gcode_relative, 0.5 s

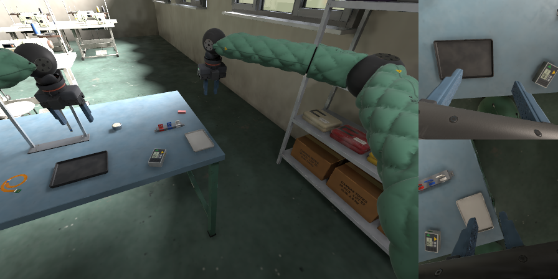R 913 -228 233, 15 2 -99, 5 -100 -2, 35. L 808 288 228, 15 -5 -99, -10 -99 3, 80. Camera 148 -21 578, 76 -20 -62, -25 -97 0

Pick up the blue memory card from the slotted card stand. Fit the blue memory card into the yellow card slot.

T1 G91 G1 X39.9 Y73.8 Z-55.2 A0.5 B-7.8 C2.2 S35.0
T2 G91 G1 X-15.2 Y-89.3 Z-59.3 A-0.8 B-8.0 C-4.5 S80.0
